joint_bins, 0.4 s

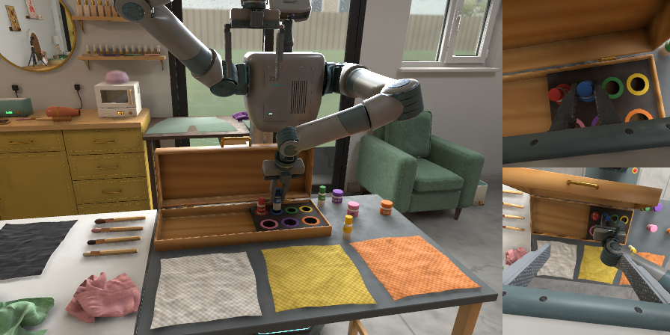R joints 136 41 -93 118 -47 97 -101, 405 -180 511, 0 0 -100, 0 100 0, 128. L joints 90 3 -112 106 -70 64 -85, 348 -82 85, -42 0 -91, -2 100 0, 26. Torso joints 746. Base. Camera 1376 -341 600, -92 15 -36, 16 99 1

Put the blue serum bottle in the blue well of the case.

128 128 128 128 128 128 128 255 126 127 127 127 127 127 128 37 128 128 128 128
